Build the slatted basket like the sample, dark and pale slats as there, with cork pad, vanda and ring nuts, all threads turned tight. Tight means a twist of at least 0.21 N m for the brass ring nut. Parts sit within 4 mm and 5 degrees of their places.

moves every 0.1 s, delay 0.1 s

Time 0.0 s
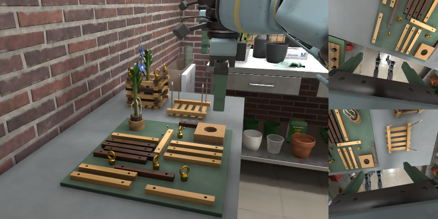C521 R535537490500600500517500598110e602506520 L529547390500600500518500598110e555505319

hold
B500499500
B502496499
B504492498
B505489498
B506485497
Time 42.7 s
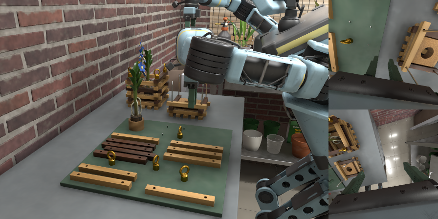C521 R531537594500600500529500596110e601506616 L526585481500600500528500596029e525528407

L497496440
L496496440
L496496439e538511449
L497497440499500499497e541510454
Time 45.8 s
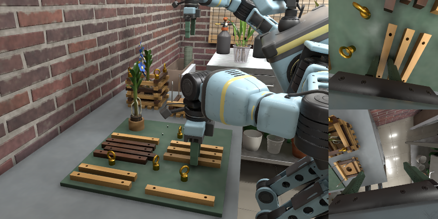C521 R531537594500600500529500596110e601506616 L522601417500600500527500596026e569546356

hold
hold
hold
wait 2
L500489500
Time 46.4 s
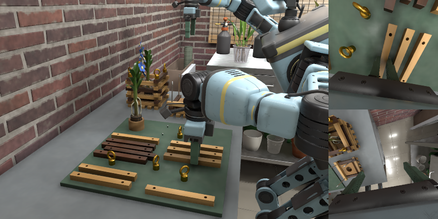C521 R531537594500600500529500596110e601506616 L522601417500600500527500596017e569546356

L500477504
L499470519
L499468536
L498470549e458479527
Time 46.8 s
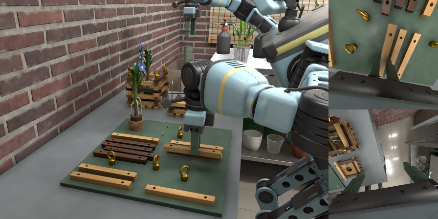C521 R531537594500600500529500596110e601506616 L522593420499600501527500596017e566544357

L498473555e455475533
L498474556e456476539
L499475557e459477543
L498474557e464475546
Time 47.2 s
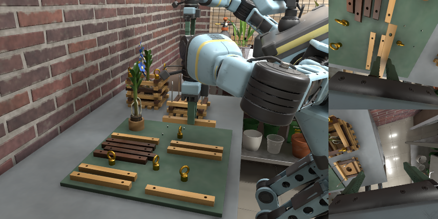C521 R531538594501600500529500596110e601506616 L521581443500600500527500596017e547534371

L498475557500501500500e468475550
L499475556e473477551
L499475557e478478552
L500478557e483480553
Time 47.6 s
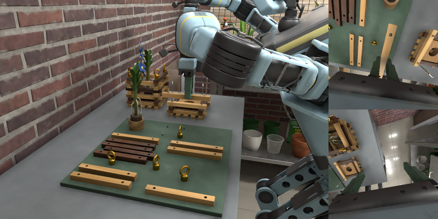C521 R531537594500600500529500596110e601506616 L520569468500600499528501596017e532523393

L502480559e486483557
L504485560e490486557
L507491561e494489557
L511498560e498492557
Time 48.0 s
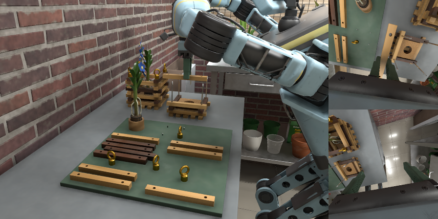C521 R531537594500600500529500596110e601506616 L521561494500600499528501596017e526516418

L514503559e501497556
L516509555e504500553
L517513551e506503548
L514513538e506503536
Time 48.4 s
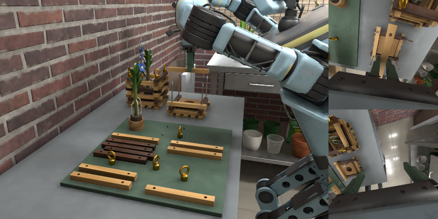C521 R531537594501600500529500596110e601506616 L526561517500600499528501596017e526514443

L510510524e504504522
L505505511
hold
hold
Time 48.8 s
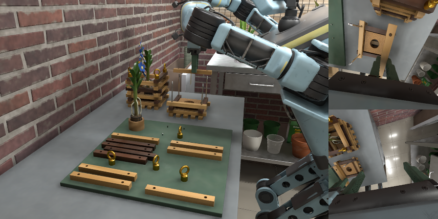C521 R531537594500600500529500596110e601506616 L532566532500600500528500596017e528515455

hold
hold
L501502504
L502503508
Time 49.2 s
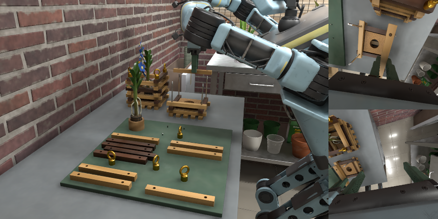C521 R531537594500600500529500596110e601506616 L532566532500600500528500596017e528515455

L503504510
L503504509
L502505505
L500506502
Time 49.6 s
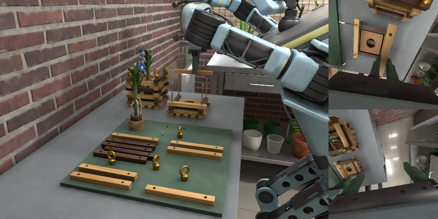C521 R531537594500600500529500596110e601506616 L533568536500600500528500596017e529516459

L499505500
L499503500
hold
L501501499
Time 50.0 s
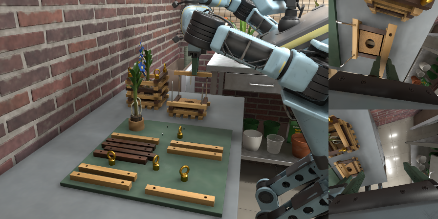C521 R531537594500600500529500596110e601506616 L533570536500600500528500596017e529517459

L502501499
L502501500
L500502501
L499503502
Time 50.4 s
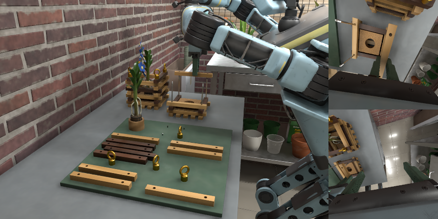C521 R531537594500600500529500596110e601506616 L533570536500600500528500596017e529517459

L499503501
L500502499
hold
hold
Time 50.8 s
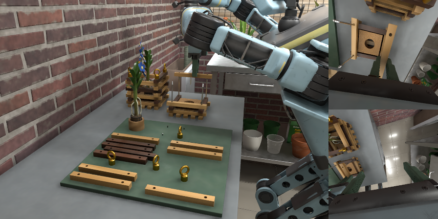C521 R531537594500600500529500596110e601506616 L533571536500600500528500596017e529518459

hold
L500509500
L500520500
L499528500
L499533500
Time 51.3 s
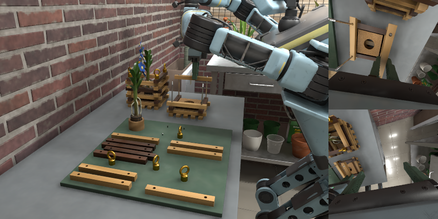C521 R531537594500600500529500596110e601506616 L533575536500600500528500596017e528520459

L500534500e496514500
L500533500
L500525500
L500518500
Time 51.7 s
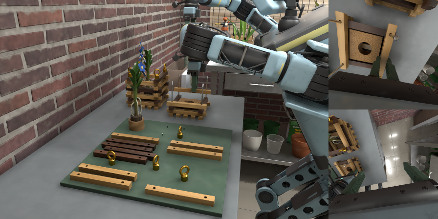C521 R531537594500600500529500596110e601506616 L533590536500600500528500596017e526527460

L500509500
hold
hold
L501502500500501500512
